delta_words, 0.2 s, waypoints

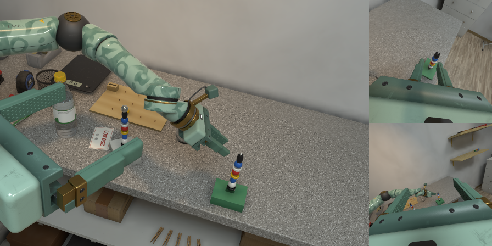R -72 252 290, 63 7 77, 77 3 -63, 110. L 162 614 655, 77 64 2, 3 0 -100, 32. Base. Camera 1699, 7 64 76, 99 -11 0

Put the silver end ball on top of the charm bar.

R right 0 tipaway 0 L left 28 up 3 away 42 cw 1 B500500500
